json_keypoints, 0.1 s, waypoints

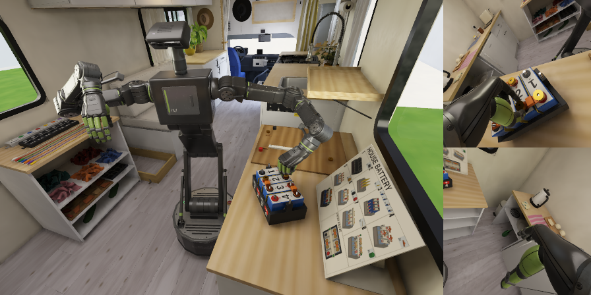R 381 -210 382, 0 -1 -100, 92 39 0, 96, tips 15 -12 123, 21 106 124, 4 106 125, -13 107 122, -28 104 102. L 341 473 136, 1 0 -100, -22 97 0, 9, tips 15 -29 124, 15 -63 126, 6 -45 70, -10 -41 62, -22 -40 56. Base. Camera 1005 281 726, -82 -10 -56, -7 100 -7
{"right": {"points": [380.3, -208.9, 501.8, 327.2, -232.5, 381.9, 434.0, -187.2, 381.8], "thumb": [15.0, -12.1, 123.1], "index": [21.1, 105.7, 124.2], "middle": [4.0, 106.3, 125.3], "ring": [-12.5, 106.7, 121.6], "little": [-28.1, 104.4, 102.2]}, "left": {"points": [339.8, 473.0, 256.2, 337.4, 487.3, 136.2, 344.0, 458.6, 136.2], "thumb": [15.2, -29.2, 124.3], "index": [15.5, -62.8, 125.7], "middle": [6.4, -44.6, 69.9], "ring": [-9.7, -41.4, 62.3], "little": [-22.0, -40.4, 55.8]}, "base": [0.0, 0.0, 0.000]}

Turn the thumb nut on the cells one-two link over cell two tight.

{"right": {"points": [380.8, -209.0, 501.7, 327.7, -232.4, 381.7, 434.5, -187.1, 381.7], "thumb": [14.9, -12.0, 123.1]}, "left": {"points": [341.0, 473.2, 256.9, 339.2, 482.6, 136.8, 343.7, 463.1, 136.9], "thumb": [13.5, -42.7, 121.0], "index": [17.5, -49.1, 121.7], "middle": [6.3, -44.7, 68.6], "ring": [-9.7, -41.3, 62.0], "little": [-21.6, -40.4, 54.9]}, "base": [-0.1, 0.2, 0.000]}
